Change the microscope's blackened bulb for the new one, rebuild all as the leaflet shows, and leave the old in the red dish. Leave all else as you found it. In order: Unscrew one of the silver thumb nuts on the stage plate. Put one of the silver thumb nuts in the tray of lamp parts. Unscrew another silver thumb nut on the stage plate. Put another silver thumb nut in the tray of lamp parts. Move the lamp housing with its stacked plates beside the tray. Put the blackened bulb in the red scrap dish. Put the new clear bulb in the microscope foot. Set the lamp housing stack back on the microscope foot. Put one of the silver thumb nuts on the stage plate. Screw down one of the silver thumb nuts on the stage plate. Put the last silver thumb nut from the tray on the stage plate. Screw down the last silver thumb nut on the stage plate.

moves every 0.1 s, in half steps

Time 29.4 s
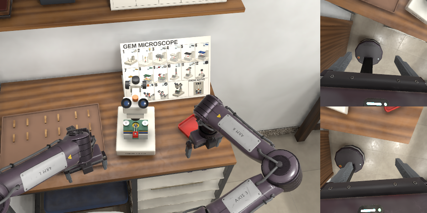C553 R554796415500600500591500541110e589709351 L453785385500600500591500541110e416686320

R499498496 L499498496
R500508484e500498497 L499498486500488500500
R500522467e506496485 L500498467500470500500
R498532448e509492475 L499498447502452499500
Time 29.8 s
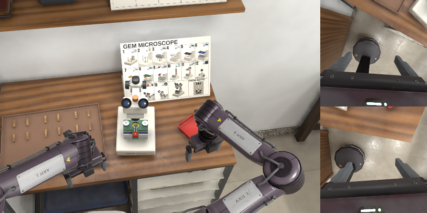C553 R554798413500600500591500541110e590709349 L453785382500600500586500551110e413686319

R499542434502500499500e514498469 L499496434502440499500
R501544433e516504469 L498496433500438500500
R500542439e514506476 L499496440500442500500
R501534453e509502483 L500498452500452500500
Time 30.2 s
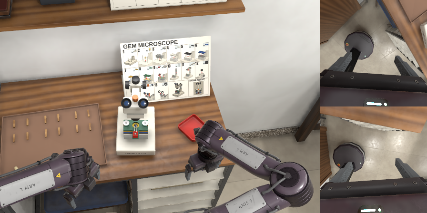C553 R554809398500600501591499541110e593709342 L453784367500600501551499586110e404686314

R500526464 L500500464500464500500
R500516477 L498500478500478500500
L500498490
hold
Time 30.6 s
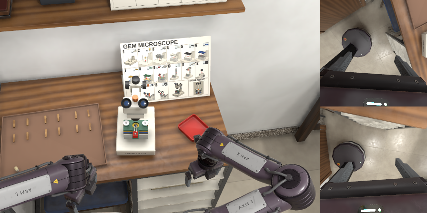C553 R554812394500600500591499541110e594709340 L453784364500600501539499592110e400686313

hold
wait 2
L496498495
R498496494 L497498492
hold
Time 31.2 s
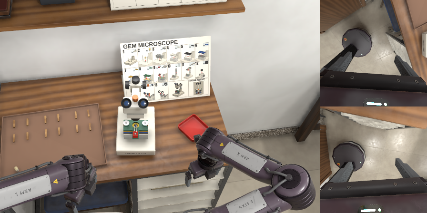C553 R554812394500600500591500541110e594708340 L453784363500600501539499592110e400686313

hold
hold
hold
B502498499
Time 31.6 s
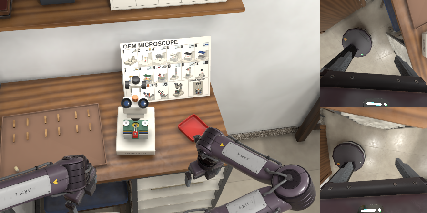C553 R554812394500600500591500541110e594708340 L453784363500600501539499592110e400686313

R499498496 B506491496
B511482491
B517474487
B522467483
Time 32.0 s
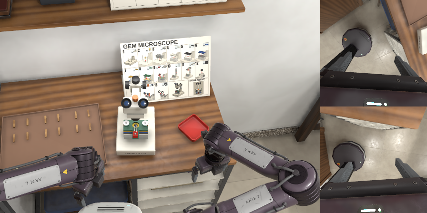C553 R563811400501600501592499538110e600709345 L460784373500600501542499591110e406686322

B527459480
R503500500501500502500 B530454477
B532450475
B533447473
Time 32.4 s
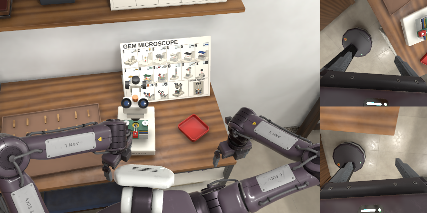C553 R586812416500600501595500532110e617708356 L482784396500600501548499587110e422686347

B535446473
B535446473
B534447474
B532450475
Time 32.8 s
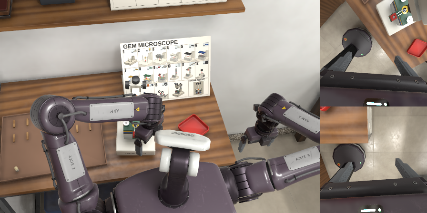C553 R613812431500600501597500524110e639708368 L507784419500600501556499583110e443686376

B529455477
B525460480
B521467483
B517475487
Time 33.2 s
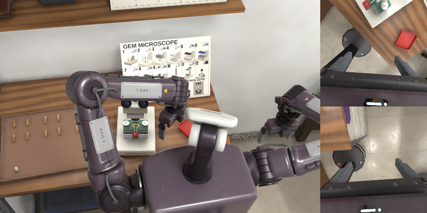C553 R633812439500600501598500518110e656708375 L527784434500600501560499580110e461686396

B512483491
B506491496
hold
hold
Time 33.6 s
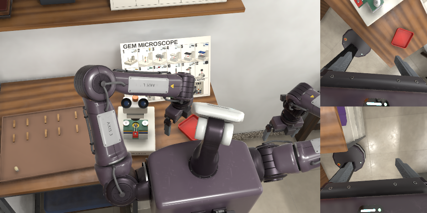C553 R636812441500600501599500517110e660708378 L530784437500600501561499579110e466686401

hold
hold
hold
hold
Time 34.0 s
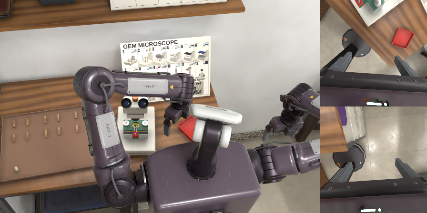C553 R636812441500600501599500517110e660708378 L530784437500600501561499579110e466686402

hold
hold
R492496496501500502460 L494500492500500500460
R467496503500502510460 L486514483500504500460
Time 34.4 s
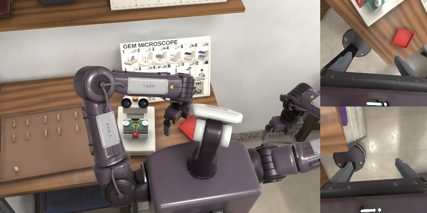C553 R635811441499600501599501517110e660708378 L530785436500600501562499579110e466686401

R439494513499502521460 L475532471500508500460
R416492520499502531500 L463546460500510500500
R402488524500502536500 L457554452500512500460
R396486523498504537500 L454556447500514500460
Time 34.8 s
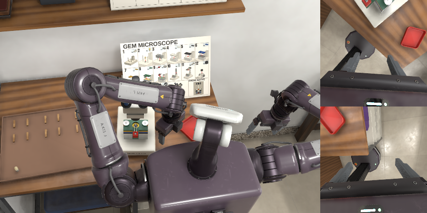C553 R616810446475597500596524515110e664716381 L522796428500600501568500573070e460689402

R396488523498504537500 L454556447500514500464
R396488523498502537460 L460550453500512500500
R397486525497502538463 L465544459500510500500
R399486524497504538500 L472534468500508500500
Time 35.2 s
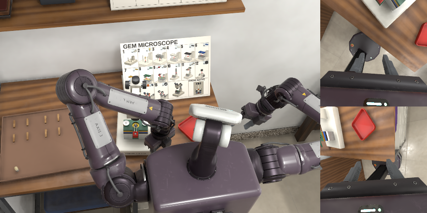C553 R596807451452588499587548512064e667732388 L514805419500600501574499568046e454693403

R399486524498504537500 L480524478
R399484524498502537500 L489512486498502501500
R399482524497502538500
R400482522497502538500 L498500497
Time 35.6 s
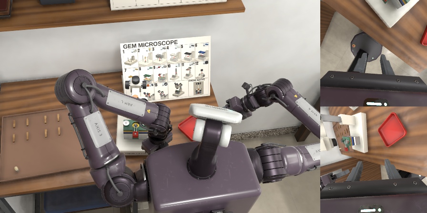C553 R571804458427568499568573508056e665755395 L512809416500600500575500566034e453694403

R400484522498502537500
R399482524498502537500
R400482522497502538500
R402482524497504538500
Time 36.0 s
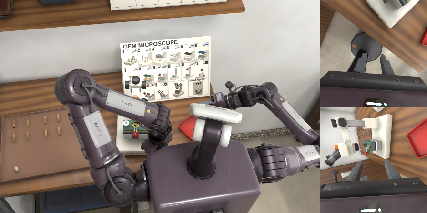C553 R549800464410544498544590506056e656774402 L511809416500600500575500566034e453694403

R403482523496502537500
R403480523496502537500 L500498497
R405480524496502537500
R412484521497502535500
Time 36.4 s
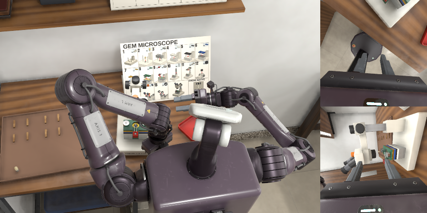C553 R528796470402518498518598502056e642789408 L512809416500600500575500566034e453694403

R418484519498502532500
R437486514499500524500
R456490509498500517500
R478494505
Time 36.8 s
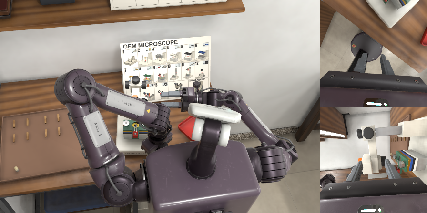C553 R515794473400501498501600500056e630797412 L511809416500600500575500566034e453694404

hold
R500498497501500502500
hold
hold
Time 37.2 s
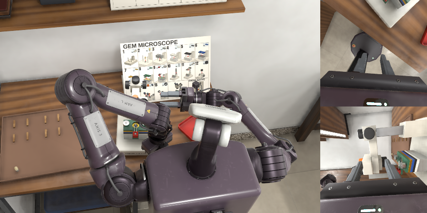C553 R515794473400500498500600500056e629797412 L512809416500600500575500566034e453694403

hold
hold
R475500497
R450500498
R432500498500502500500
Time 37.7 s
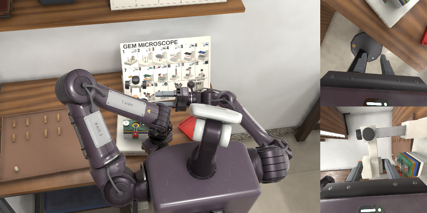C553 R510794473400500498500600500056e625798414 L512809416500600500575500566034e453694403

R423500499
R422498498e448504528
R428498496 Le500496497
R439498497
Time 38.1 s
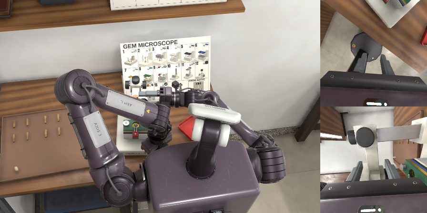C553 R492794473400500498500600500056e615800418 L511809416500600500575500566034e453694403

R449498497
R462500497
R471498495
R485498497
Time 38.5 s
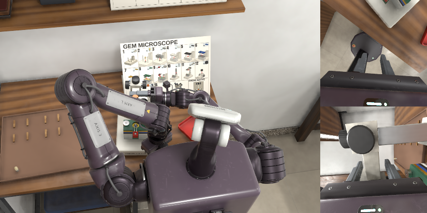C553 R484794473400500498500600500056e608800421 L511809416500600500575500566034e453693403

R496498498
hold
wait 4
R503500498
hold
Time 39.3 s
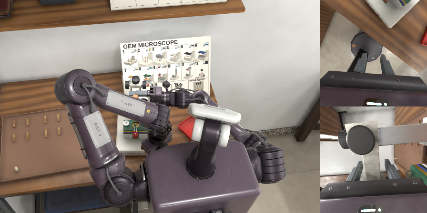C553 R484794473400500499500600500056e607800421 L511809416500600500575500566034e453693403

hold
hold
R500498497500500500460
R500498497500500500460
R500498497500500500460
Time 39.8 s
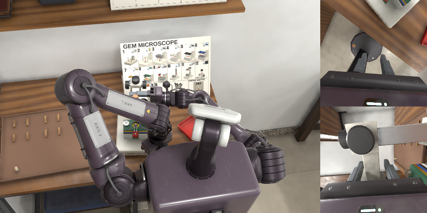C553 R484794473400500499500600500052e607800421 L511809416500600500575500566034e453693403

R500498497502500499460
R500498497502500499462
R500502497
R502496496
R502484493
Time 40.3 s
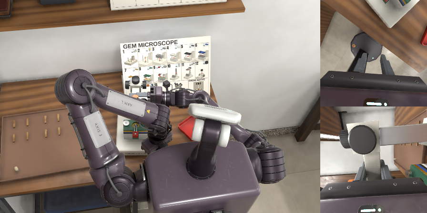C553 R484794473400500499500600501030e607800421 L511809416500600500575500566034e453693403

R501466492
R501442492500500500500
R503418490 L502498493502500499500
R503408490
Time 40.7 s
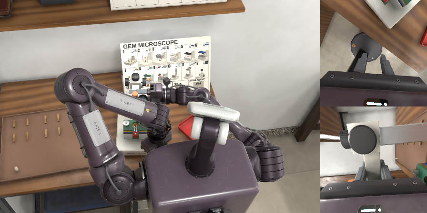C553 R484789473400501499501600499030e608799421 L511809417500600500575500566034e453693403

R501410492
R501398492
R502406493
R503424495
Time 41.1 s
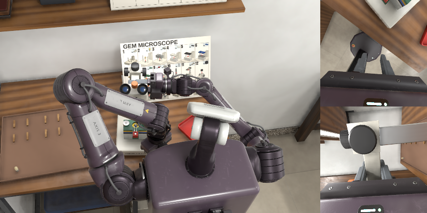C553 R484773473400501499501600500030e606796426 L511809417500600500575499566034e453693403

R503456495
hold
hold
hold
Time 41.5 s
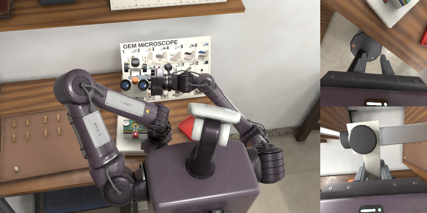C553 R484767473400501499501600500029e606795427 L511809416500600500575500566034e453693403

L502498496
hold
hold
R502488493
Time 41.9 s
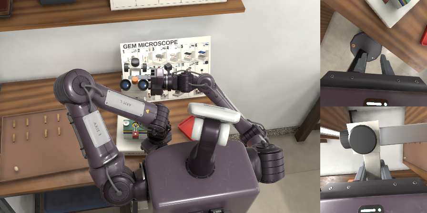C553 R484767473400501499501600500029e606795427 L511809416500600500575500566034e453693403

hold
hold
hold
R534492498e526494497
